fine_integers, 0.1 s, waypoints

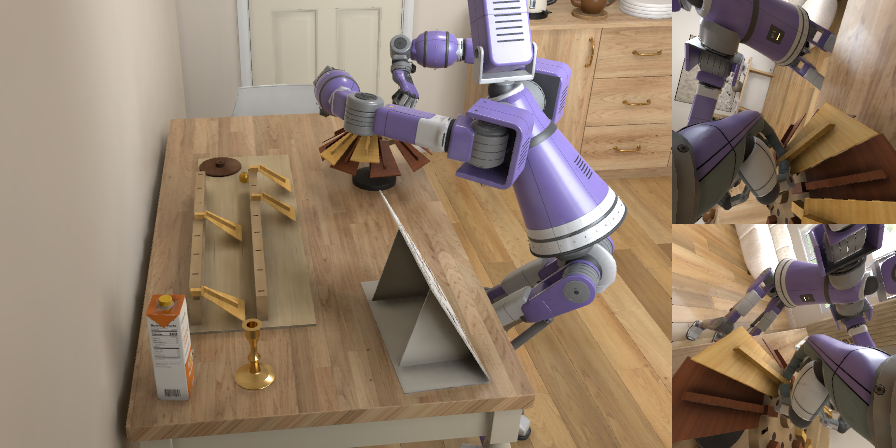R 487 -238 202, 23 47 -86, -88 47 2, 0, tips 18 37 106, 19 55 108, 6 45 63, -10 43 55. L 509 -98 203, 9 -51 -86, 98 18 -1, 0, tips 18 -36 106, 19 -54 108, 7 -45 63, -10 -43 56. Base. Camera -398 1883 1147, 40 -77 -50, -89 -46 1
48680,-23810,20202,-13563,22861,4073,0,1767,3669,10583,1899,5546,10768,647,4548,6261,-1009,4347,5542,50862,-9800,20292,17137,20672,-4857,0,1808,-3559,10642,1916,-5400,10794,671,-4548,6272,-998,-4336,5595,0,0,0

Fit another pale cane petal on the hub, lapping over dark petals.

48628,-23714,19391,-13462,22905,4019,0,2125,5373,9571,2223,3940,9645,649,4556,6264,-1008,4354,5545,50814,-9773,19853,17767,20334,-4966,0,1957,-5314,9533,2200,-3874,9670,675,-4455,6360,-997,-4344,5598,5,-34,-4
